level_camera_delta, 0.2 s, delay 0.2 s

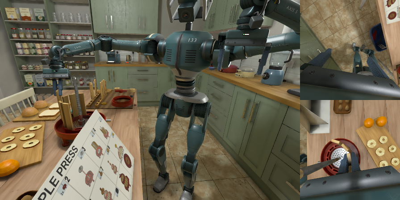R -453 233 684, 11 90 -43, -97 -1 -25, 10. L 308 71 506, 0 100 0, -83 0 56, 110. Base. Camera 490, 1 35 93, 100 -2 0

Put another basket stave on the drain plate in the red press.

R501507502500500499490 L500500500 B500500500
